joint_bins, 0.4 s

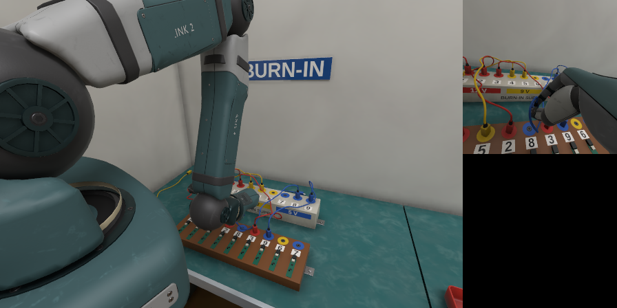R joints -15 67 136 -80 37, 452 139 98, 31 46 -83, 95 -24 22, 0, tips 16 37 124, 16 59 125, 6 45 63. Torso joints 798. Base. Camera 62 -236 508, 64 66 -39, 70 -71 -6

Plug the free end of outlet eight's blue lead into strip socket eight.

128 136 122 127 128 0 127 126 129 127 130 129 128 128 128 128 128 128 128
